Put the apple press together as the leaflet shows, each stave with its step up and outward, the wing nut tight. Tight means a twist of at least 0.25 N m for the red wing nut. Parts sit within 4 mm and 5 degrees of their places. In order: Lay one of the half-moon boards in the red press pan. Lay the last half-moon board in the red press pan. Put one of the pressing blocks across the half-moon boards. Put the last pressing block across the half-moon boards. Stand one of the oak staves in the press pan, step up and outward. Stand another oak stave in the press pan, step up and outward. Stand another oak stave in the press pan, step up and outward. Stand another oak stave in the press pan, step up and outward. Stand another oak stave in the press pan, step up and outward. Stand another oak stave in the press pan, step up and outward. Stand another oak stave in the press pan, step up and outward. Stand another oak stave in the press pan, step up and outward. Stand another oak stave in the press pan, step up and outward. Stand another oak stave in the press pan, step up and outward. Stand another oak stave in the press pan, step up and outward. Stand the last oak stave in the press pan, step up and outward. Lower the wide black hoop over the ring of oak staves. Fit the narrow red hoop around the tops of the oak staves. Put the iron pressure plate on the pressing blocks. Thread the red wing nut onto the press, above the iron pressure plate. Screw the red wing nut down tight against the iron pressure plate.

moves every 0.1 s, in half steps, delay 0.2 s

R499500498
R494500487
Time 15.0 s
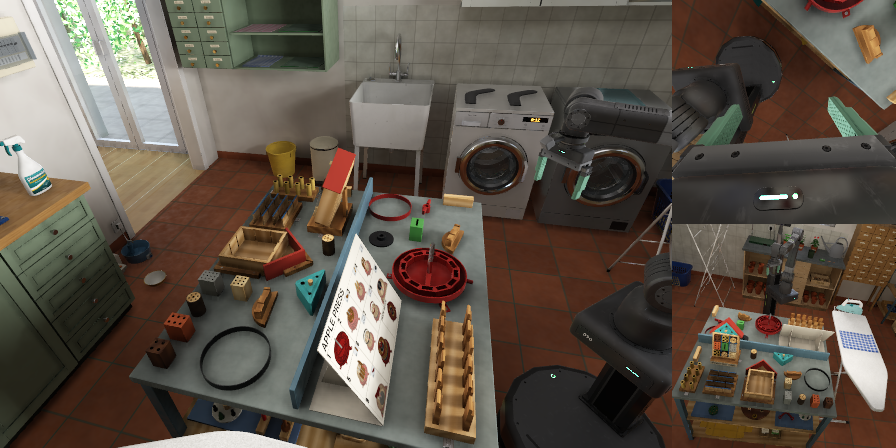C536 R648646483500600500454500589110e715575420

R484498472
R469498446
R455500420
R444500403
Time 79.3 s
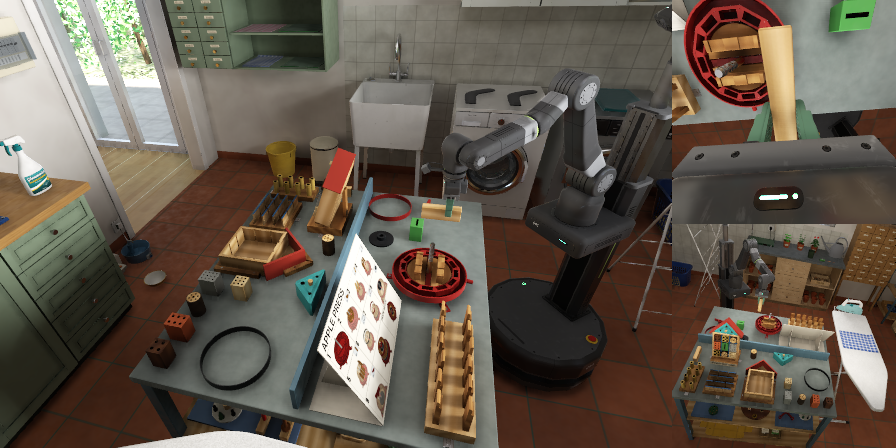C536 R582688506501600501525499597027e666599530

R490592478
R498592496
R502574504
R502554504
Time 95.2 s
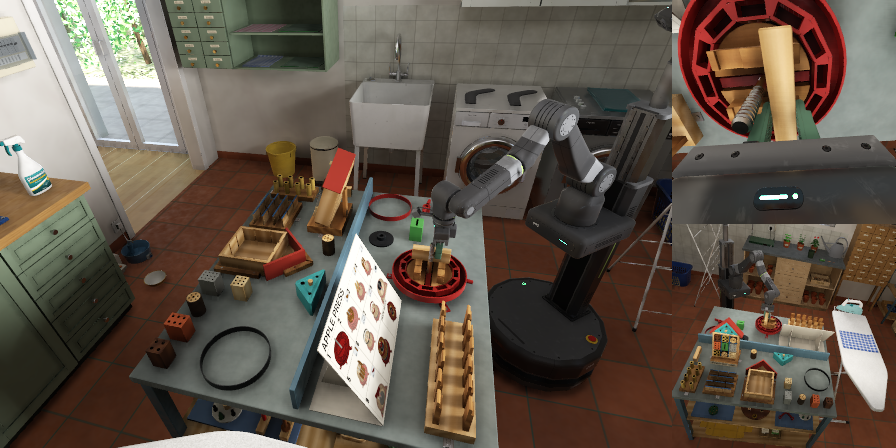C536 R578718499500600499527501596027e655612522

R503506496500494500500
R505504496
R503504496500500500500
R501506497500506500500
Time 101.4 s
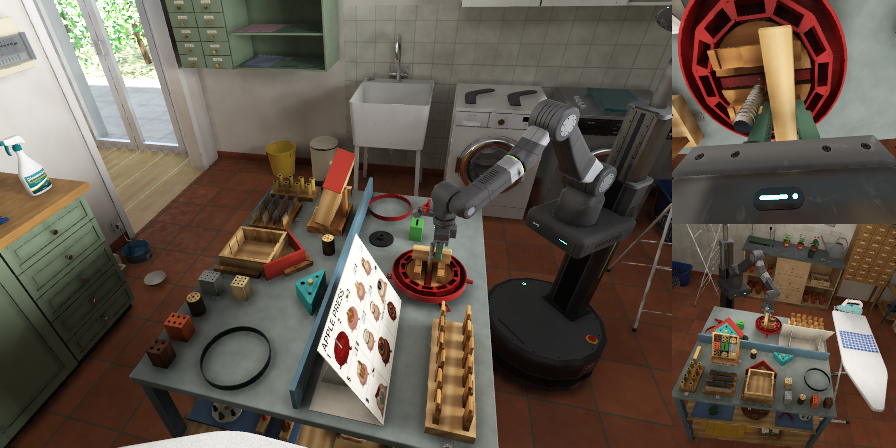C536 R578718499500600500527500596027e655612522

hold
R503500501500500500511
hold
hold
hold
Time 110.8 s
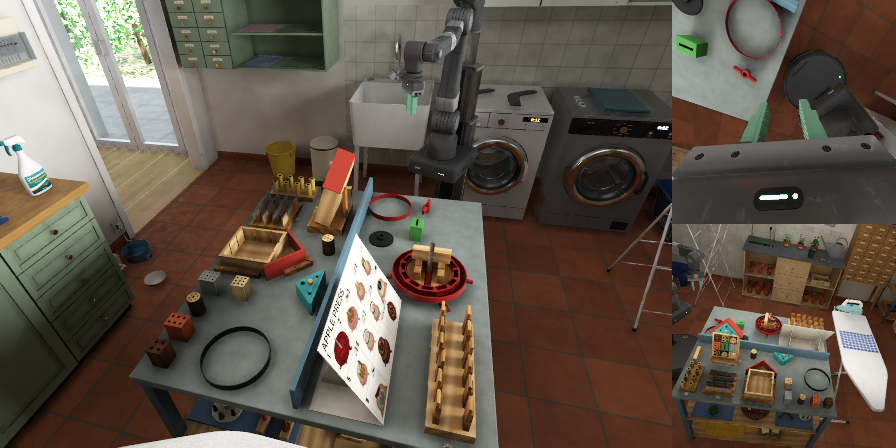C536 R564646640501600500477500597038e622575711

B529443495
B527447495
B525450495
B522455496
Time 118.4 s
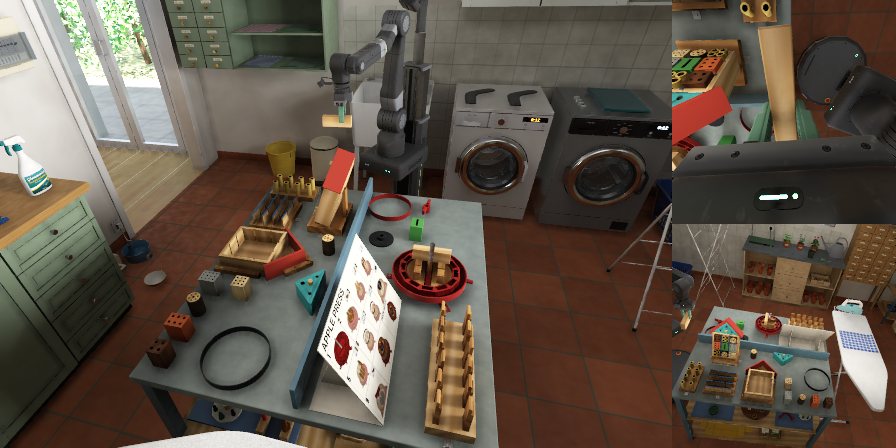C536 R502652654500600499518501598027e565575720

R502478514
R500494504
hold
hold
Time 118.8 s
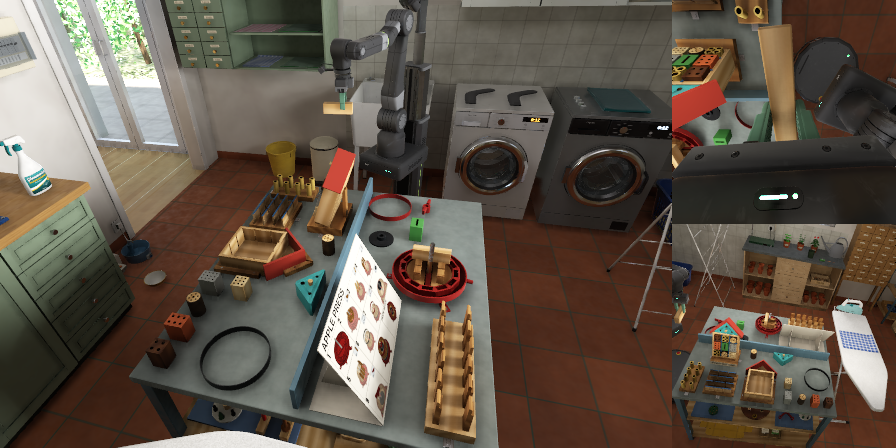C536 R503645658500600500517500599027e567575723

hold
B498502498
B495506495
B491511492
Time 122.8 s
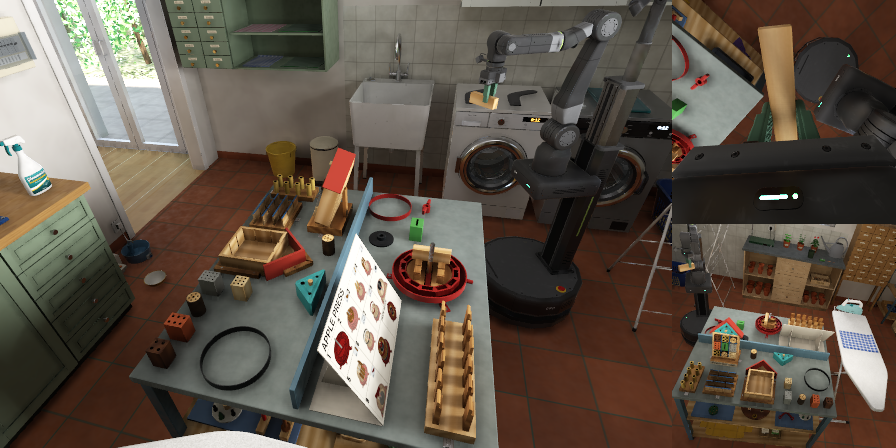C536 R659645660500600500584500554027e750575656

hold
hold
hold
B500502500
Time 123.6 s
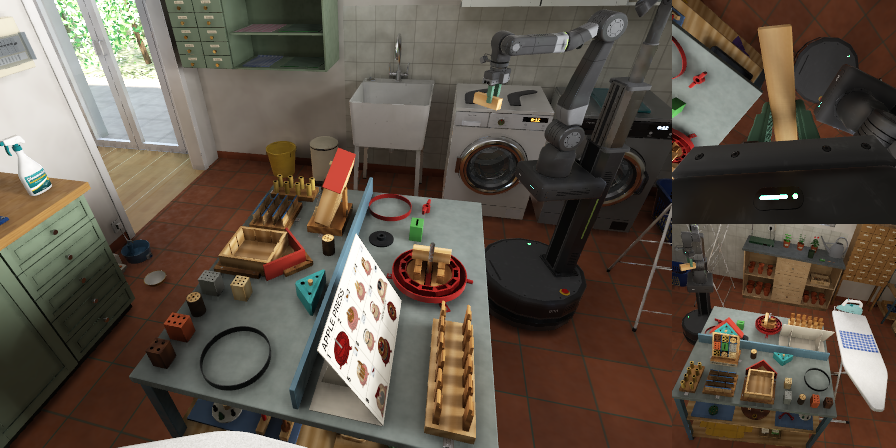C536 R660645657500600500585500553027e752575652

B507529496
B508534496
B510539495
B511543494
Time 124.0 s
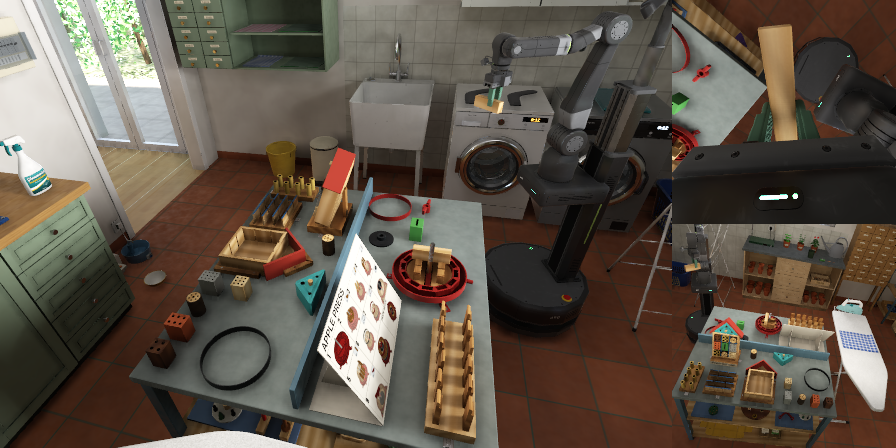C536 R658645646500600500586500552027e749575639

B512547494
B513552493
B515556492
B516559492
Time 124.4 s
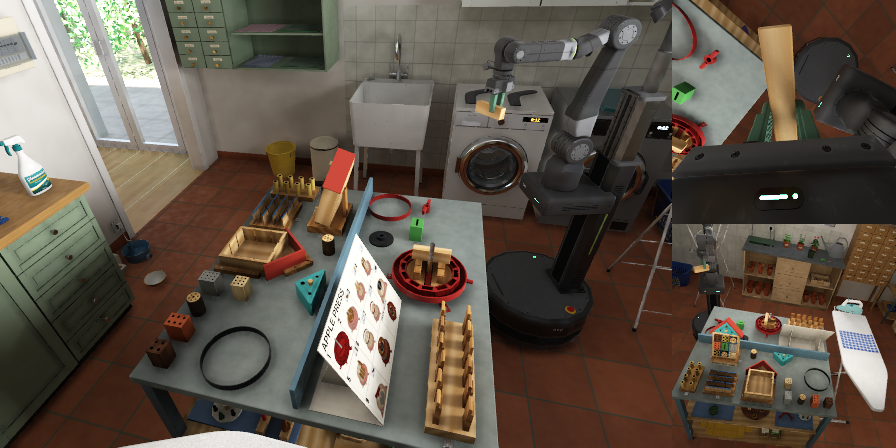C536 R654645626500600500587500550027e745575618

B516561492
B516564492
B517566492
B517567491
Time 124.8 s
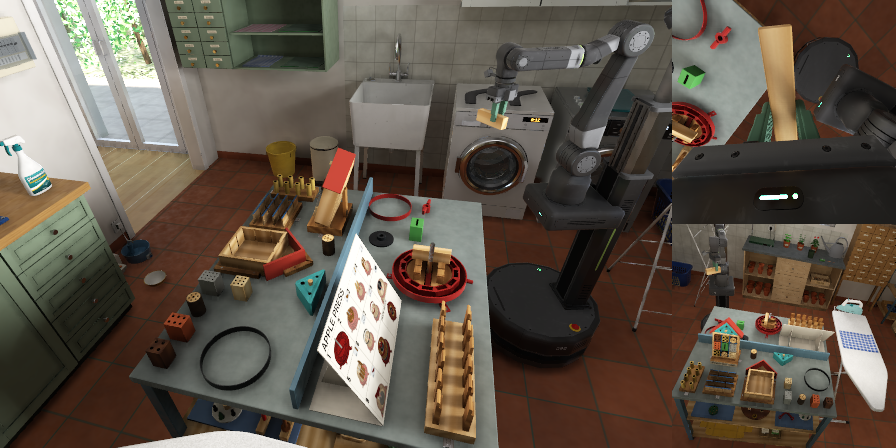C536 R647645601500600500588500548027e738575591

B518568491
B518569491
B518570491
B518570490
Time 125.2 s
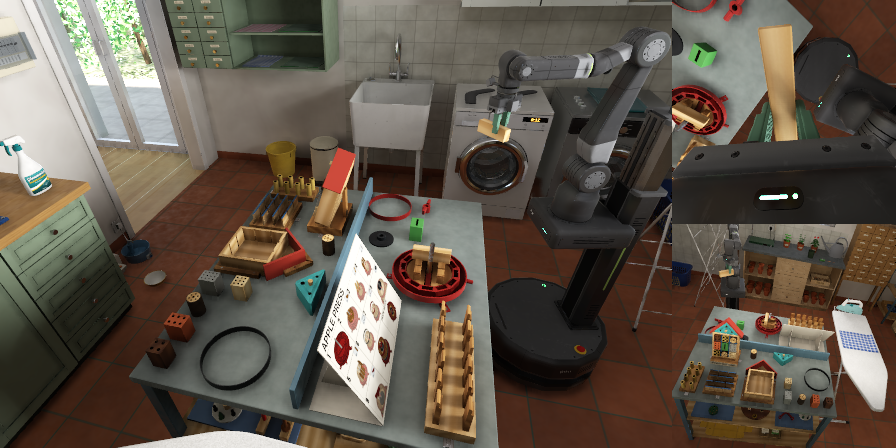C536 R639645573500600500589500545027e730575560

B518569491
B517567491
B517565491
B517563492
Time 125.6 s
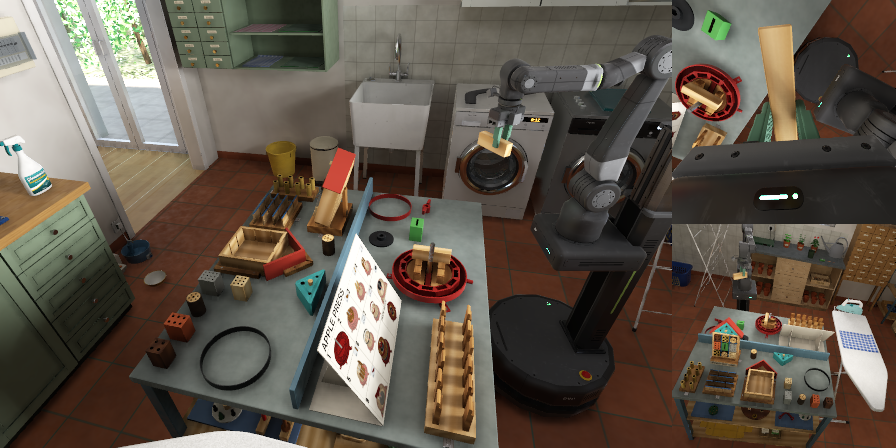C536 R631645545500600500590500543027e721575530

B516561492
B515558492
B514554493
B513550493
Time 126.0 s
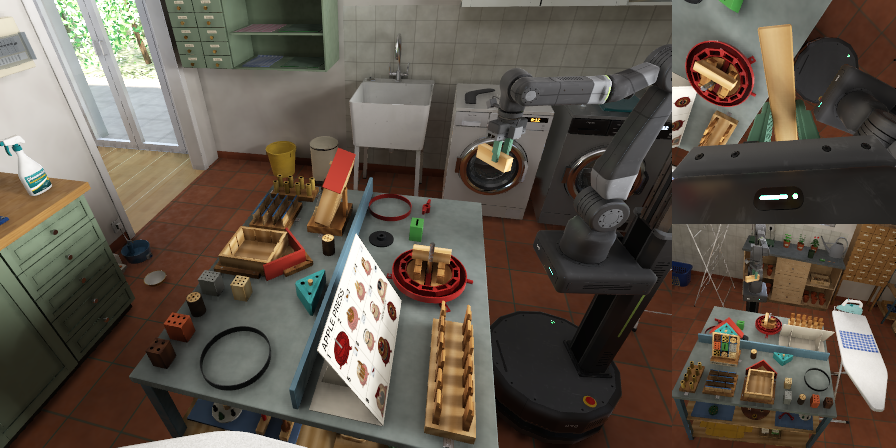C536 R622645521500600500591500540027e712575503

B512547494
B510542495
B509537495
B508532495
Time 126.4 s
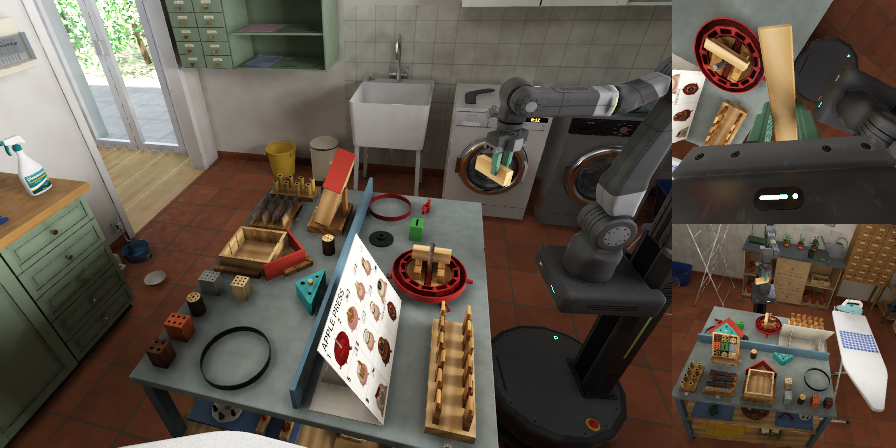C536 R615645502500600500592500539027e705575483

B507528496
B506522497
B504516498
B503511499
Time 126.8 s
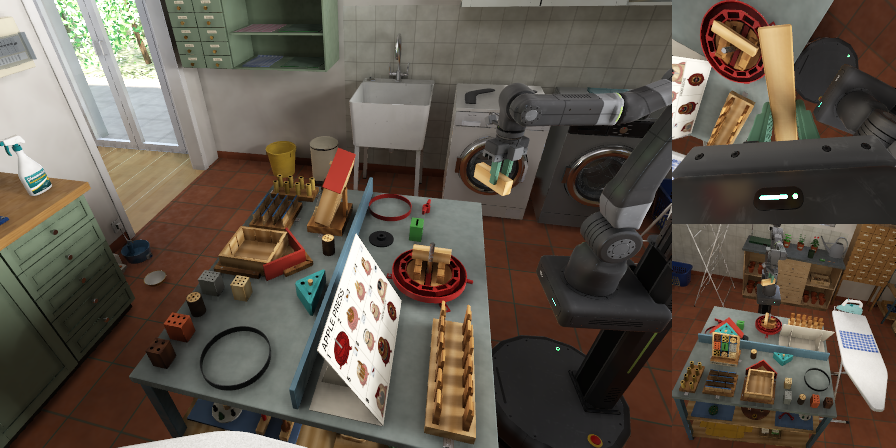C536 R611645491500600500593500537027e701575471

hold
hold
hold
hold
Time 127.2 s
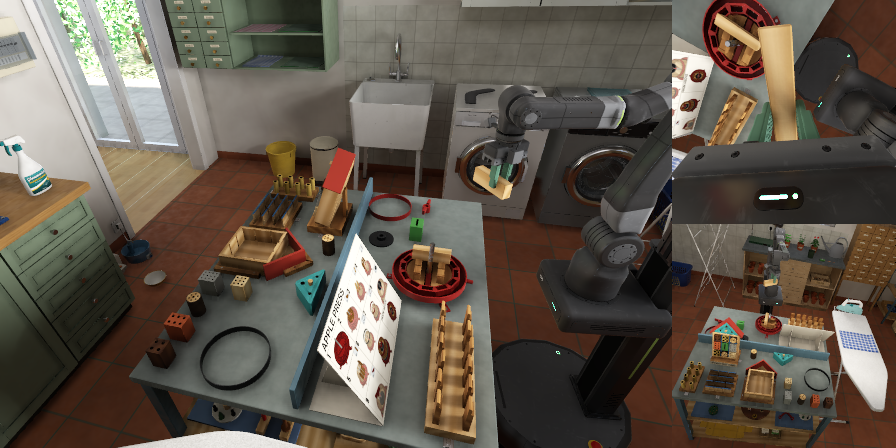C536 R610645489500600500593500537027e699575468

hold
R488512499500492500500
R474528497500480500500
R454552493500466500500
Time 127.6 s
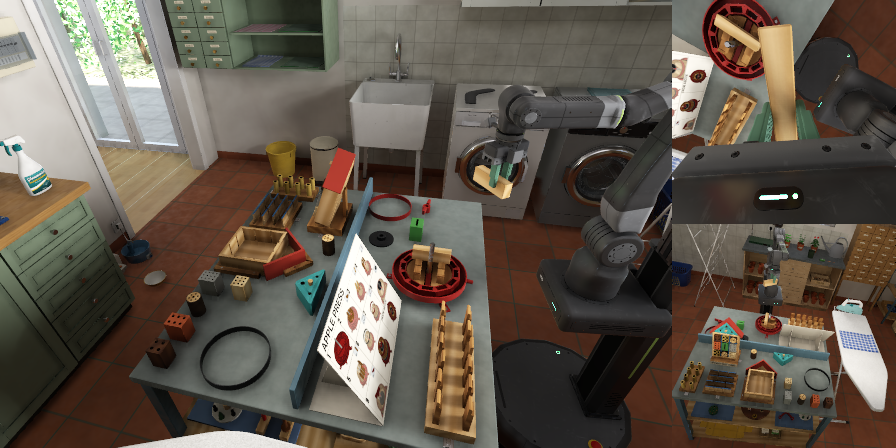C536 R609646489500600500592500540027e698575468

R437572493500452500500
R428582493500446500500
R425584492501444502500
R424584490501442502500
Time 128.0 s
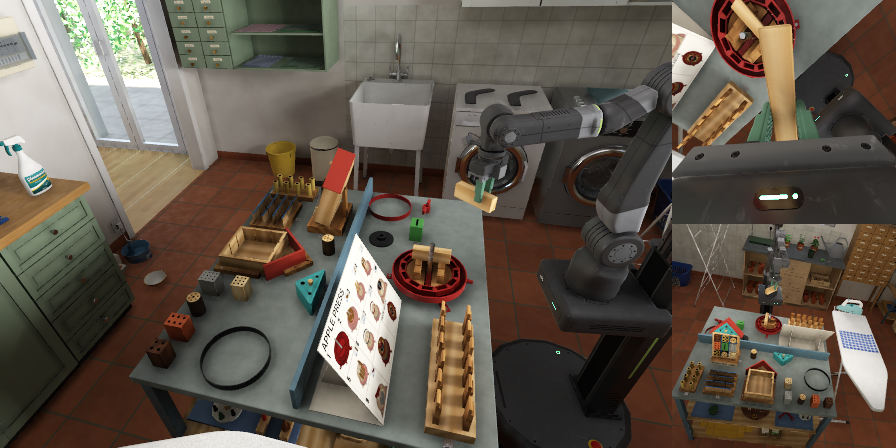C536 R596661488501600500574500568027e682575469

R425586492501442502500
R432588493499448503500
R446590495499458503500
R465590497501472502500
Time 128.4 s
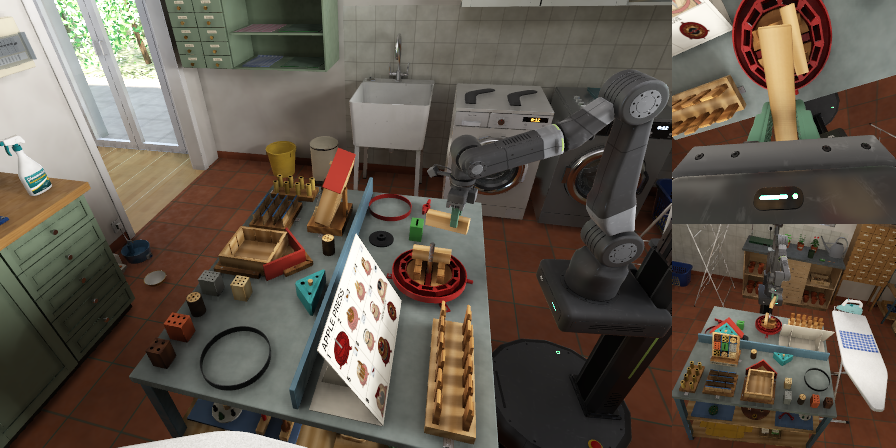C536 R580681486501600500539500592027e660580469

R483590497501486502500
R495590498
R502586499
R503568501500500500500
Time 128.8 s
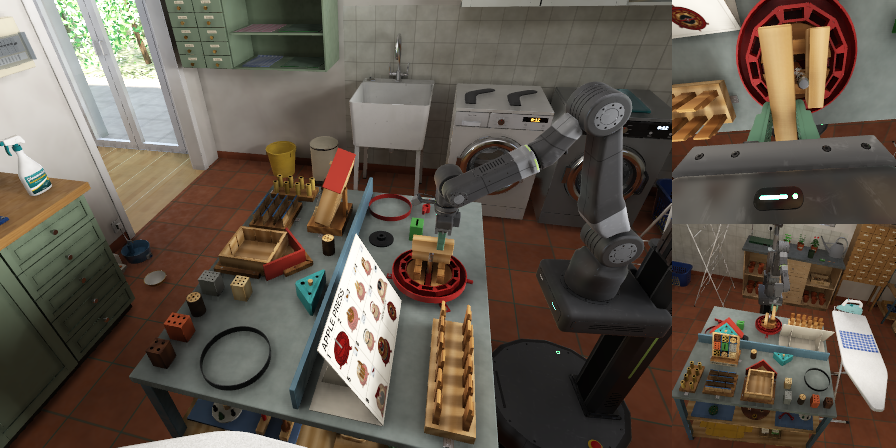C536 R574702485500600500526500597027e645586469

R503544501
R504520500
R502504499
hold
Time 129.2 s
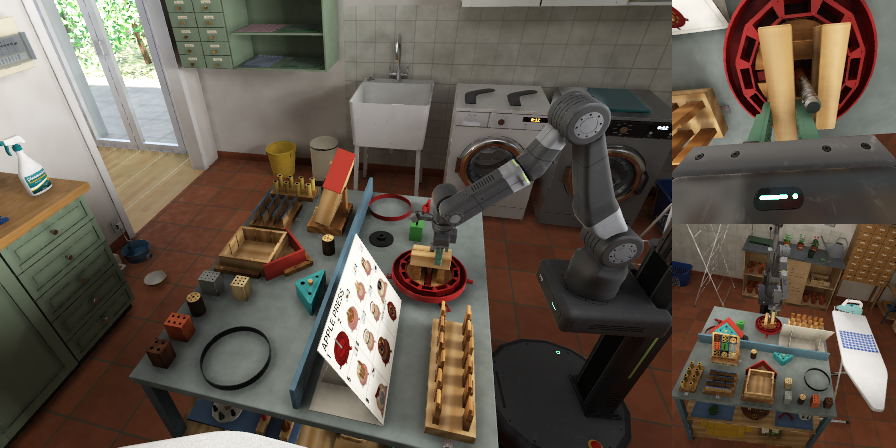C536 R575713485500600500526500597027e639589469

hold
hold
hold
R503498501
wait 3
R504500498
R503504496
R503508496
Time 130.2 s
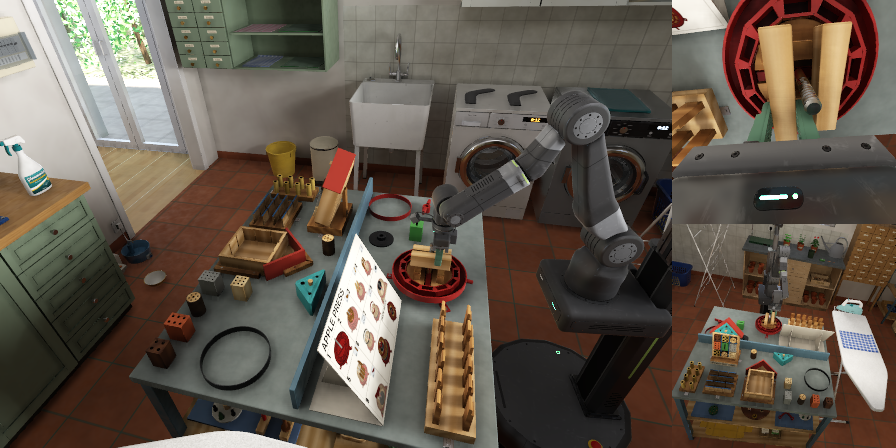C536 R575713485500600500526500597027e638589469

R501512497
R501512497
R502512499
R503510501501502502500
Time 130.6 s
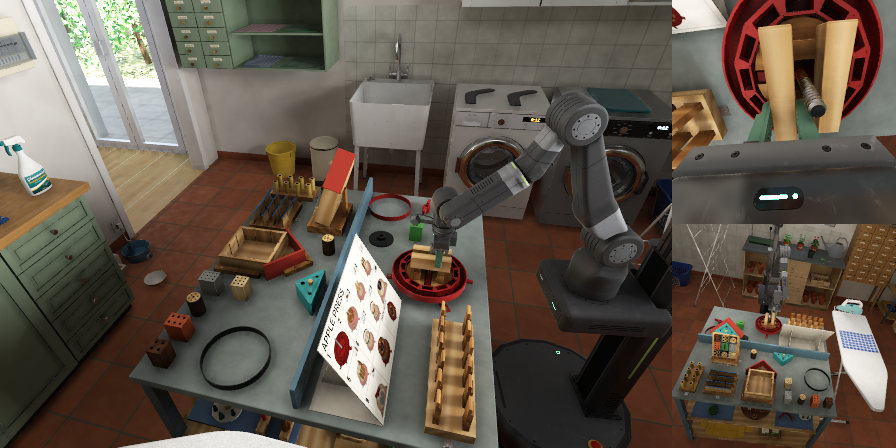C536 R575716485500600500526500597027e636590469

R503508501
R502502499500500500500
R502500499
hold
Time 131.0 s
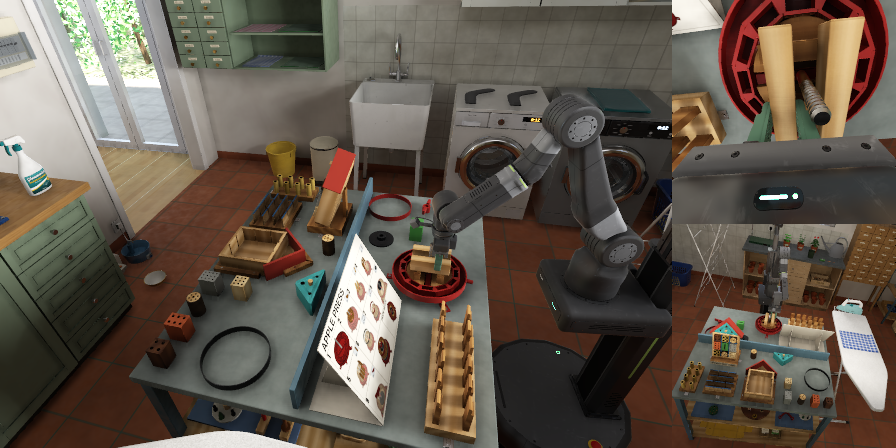C536 R575718485500600500526500596027e635591468

hold
R503498501500500500511
hold
hold
hold
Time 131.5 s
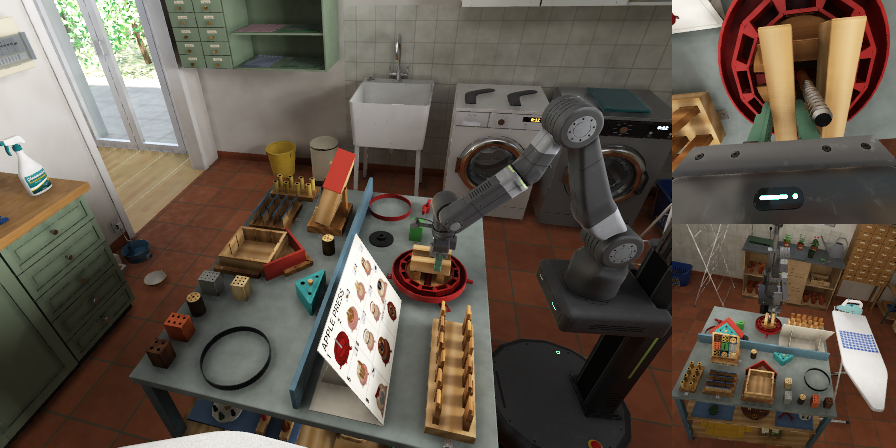C536 R575718485500600500526500597027e635591468

R502498499
hold
R502496499
R502480499
R503458501
R503430501
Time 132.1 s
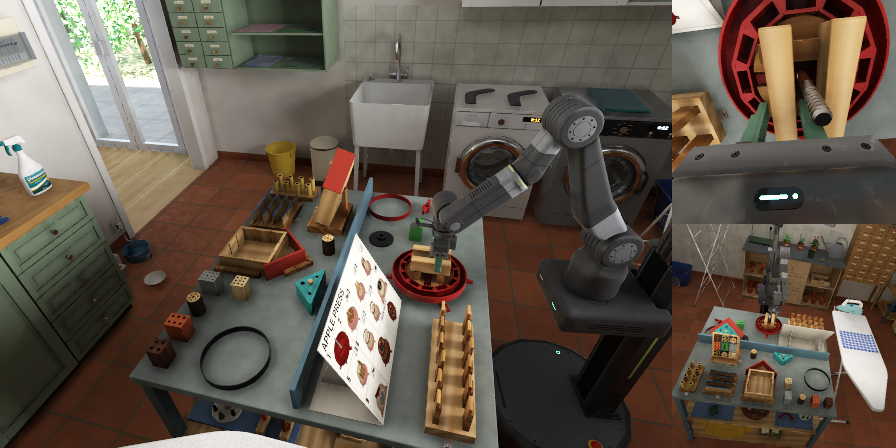C536 R575717485500600500526500597038e637590468

R501410497500498500500
R498412477500486500500
R493430452500470500488
R487462422500452500500
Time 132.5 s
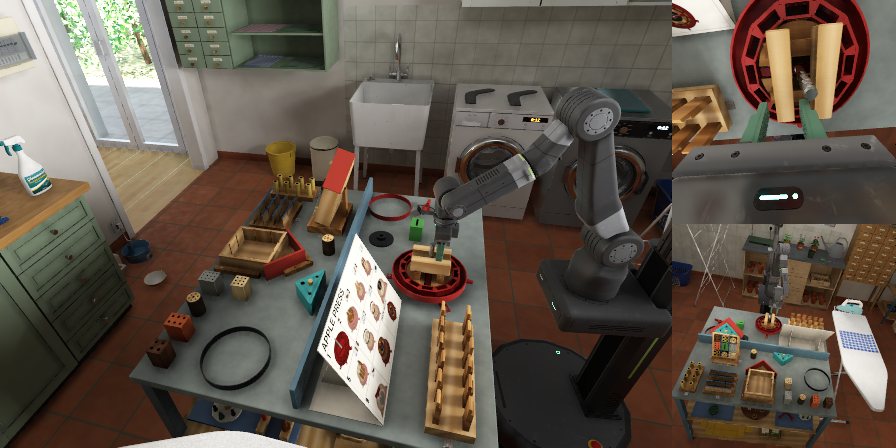C536 R575701484500600500524500597038e647585468

R482488398500438500500
R481498387499432498500
R480498385498428501500
R482500384498428501500
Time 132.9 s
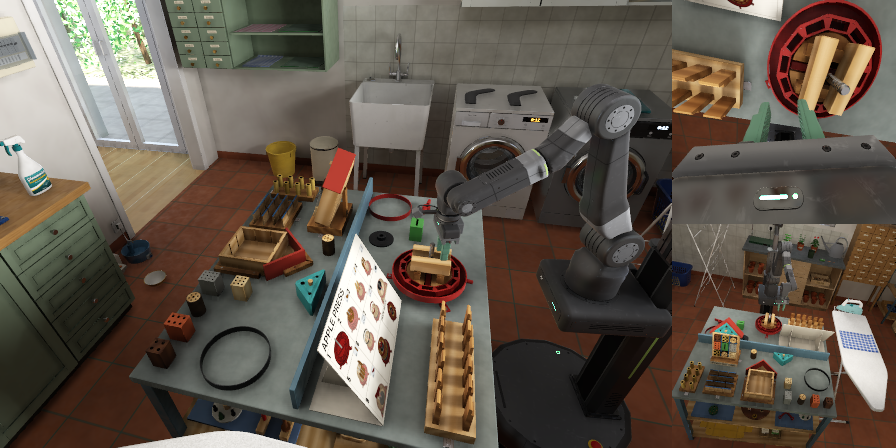C536 R571694465500600501484499599026e648585460

R482500384500428500500
R480500385500428500500
R481500387498430501500
R483500391498432501500
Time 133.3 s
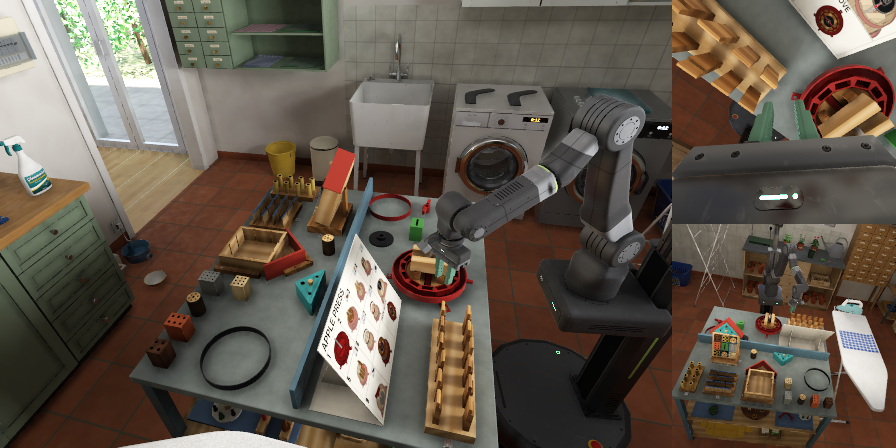C536 R566694439500600501434499575026e644588449

R484506399498436501500
R489536426499452498500
R494562456500472500500
R498562481498488501500
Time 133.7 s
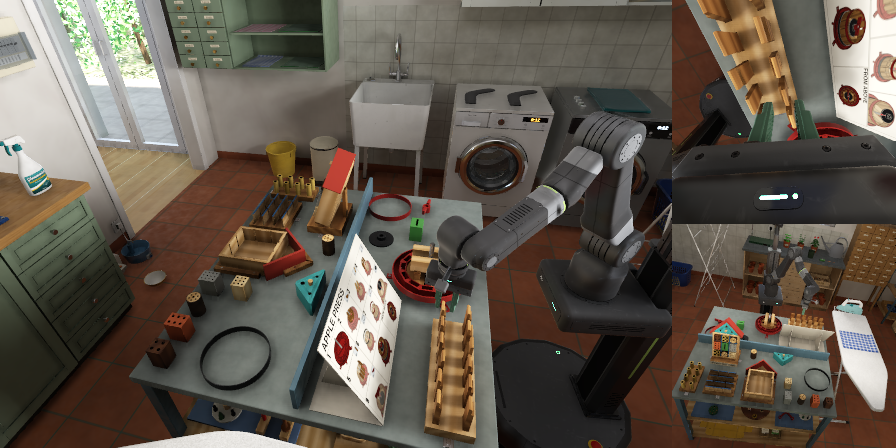C536 R562696415500600501406500534026e639594439

R501546497
R502522504
hold
hold
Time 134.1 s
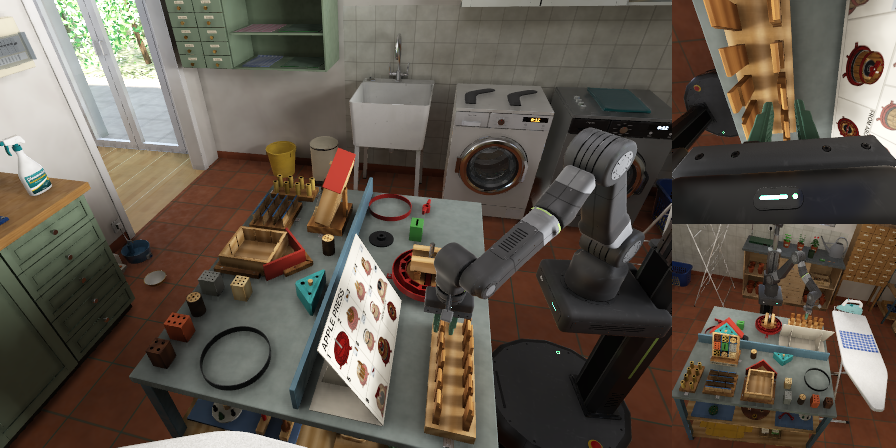C536 R562708411500600500403500525026e635598435

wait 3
R502498504
hold
R504498503
hold
hold
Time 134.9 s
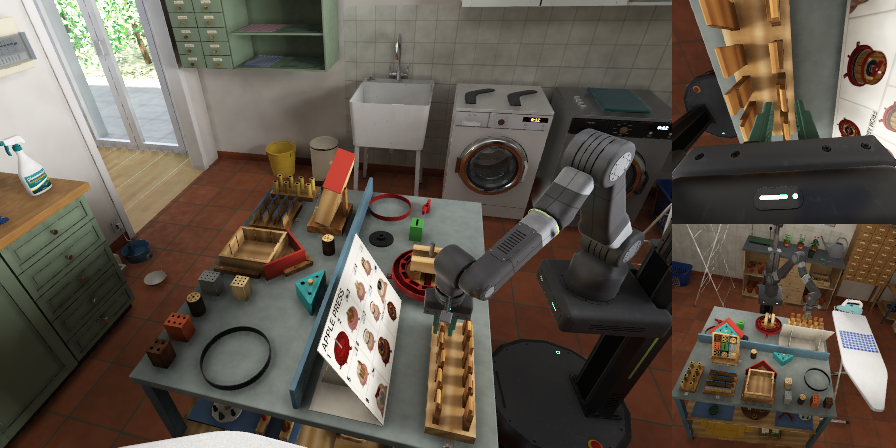C536 R562708412500600500403500526026e635598435

R503516501
R503534501
R503538501
R503532501
R503520501
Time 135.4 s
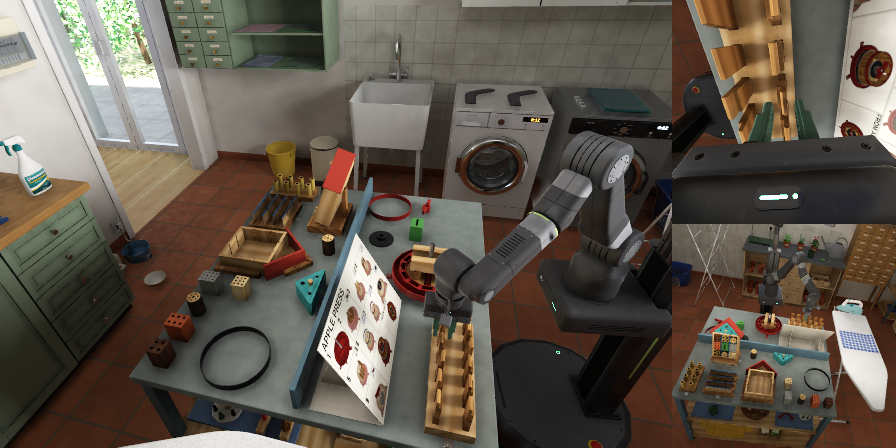C536 R562713411500600500403500526026e632600434

R503508501498500501474
hold
hold
hold
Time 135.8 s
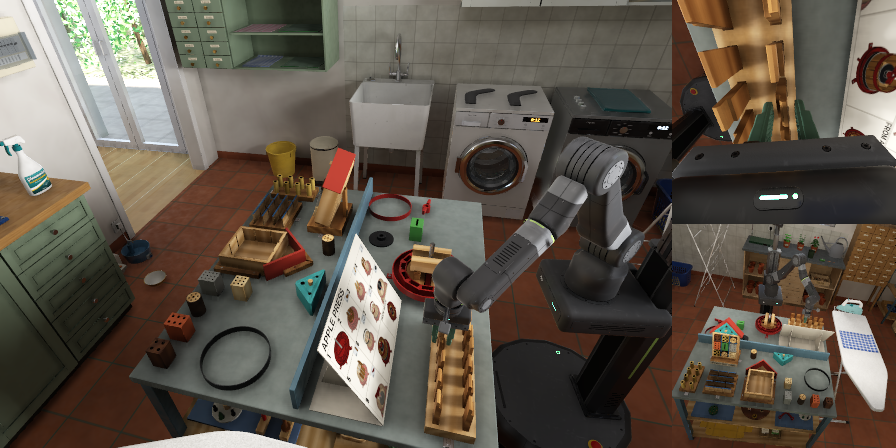C536 R562718411500600500403500526026e631601433

hold
hold
R503494501
R503480501
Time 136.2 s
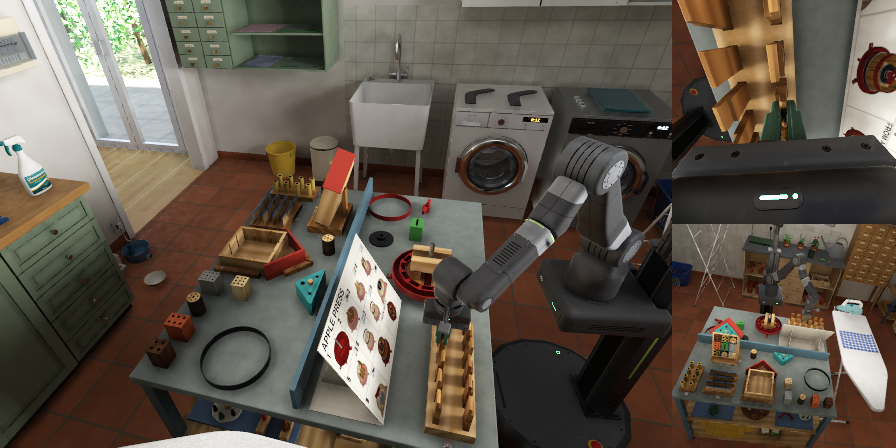C536 R562718411500600500403500526007e631601433

R503460501
R501430502
R501406502
R504396503
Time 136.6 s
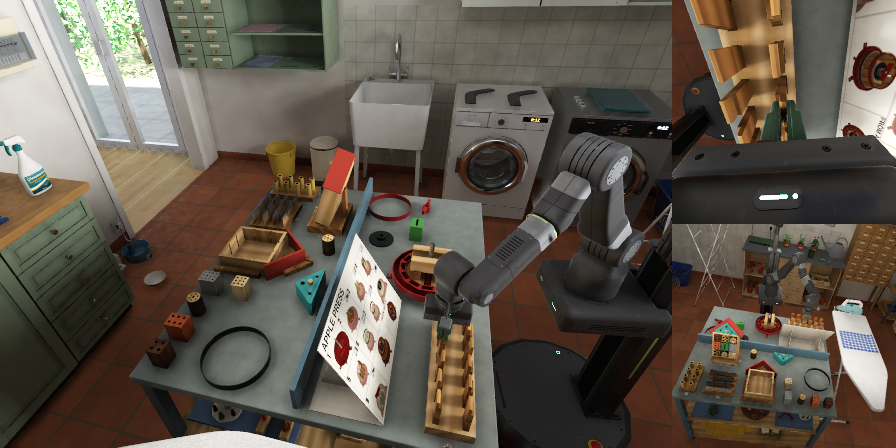C536 R562709411500600499403500526007e635598435

R503396505500502500500
R502400519502512499500
R504410540500528500500
R507442574500552500500
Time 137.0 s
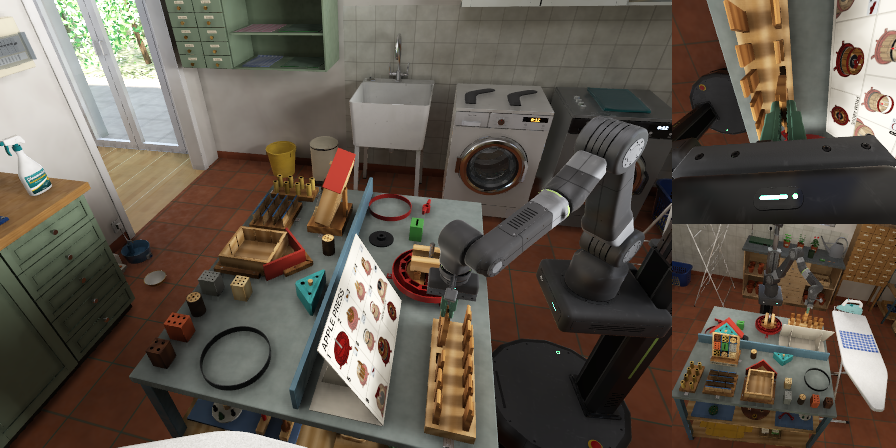C536 R562684414500600500405500532007e643591440

R509474602500572500500
R508492614500582500500
R509496616500584500500
R510498617500584500500
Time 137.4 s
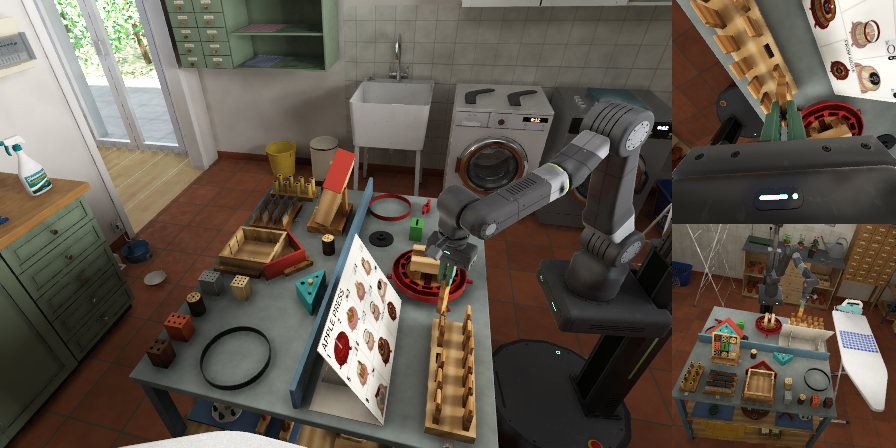C536 R563678433500600500431500572007e648586451

R510500617502584499500
R509502616502584499500
R508508609500580500500
R507534588500564500500
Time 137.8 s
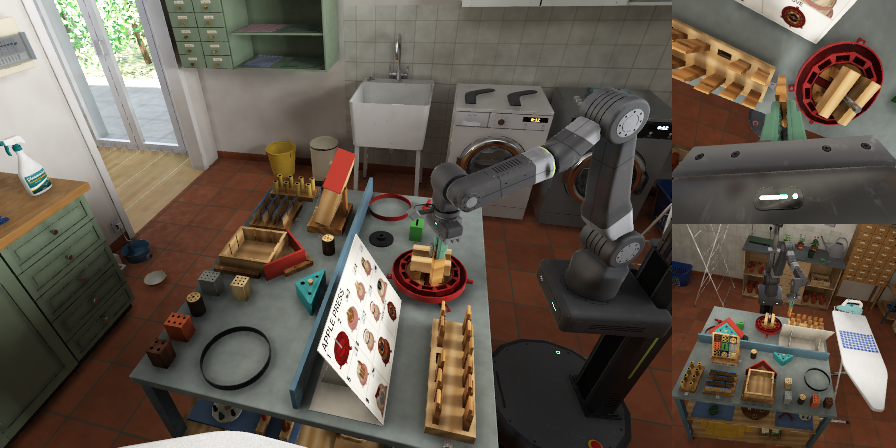C536 R565679462500600500497500600007e650584460

R505564560502544499500
R502582528502522499500
R502584508
R503568501501500502500
